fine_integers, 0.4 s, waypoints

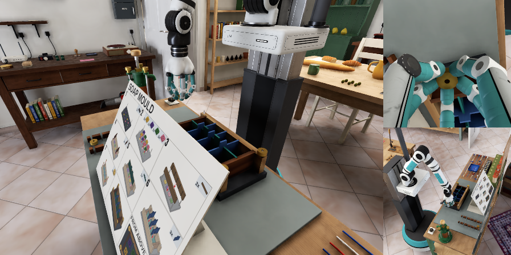R 461 37 156, 0 0 -100, -33 94 -1, 20, tips 0 -18 145, 17 -5 145, 11 15 146, -11 15 146, -17 -6 146. Base. Camera 782 674 441, -43 -74 -52, -86 50 0
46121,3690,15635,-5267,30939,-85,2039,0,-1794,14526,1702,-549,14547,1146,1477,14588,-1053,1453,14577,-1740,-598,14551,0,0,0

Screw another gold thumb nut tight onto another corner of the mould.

42389,7823,15089,-15530,27324,-21,579,0,-664,13962,202,-249,13647,6,54,13608,-95,110,13700,-319,67,13742,14,10,-4
